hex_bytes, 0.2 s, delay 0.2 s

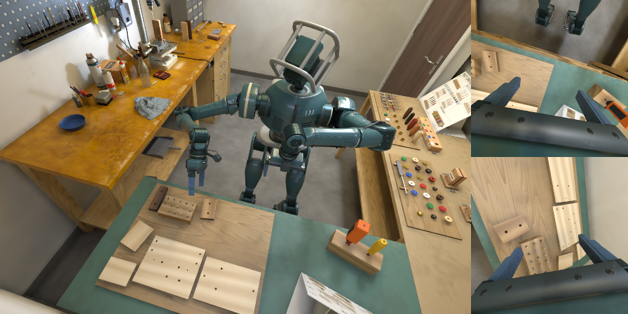R -115 774 531, -3 80 -60, -19 -59 -78, 110. L 211 695 543, 0 100 0, 98 0 -20, 110. Base. Camera 978, 4 74 67, 100 -5 0

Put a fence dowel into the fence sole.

82D8178357B18288CA000800800800800800800000800800800
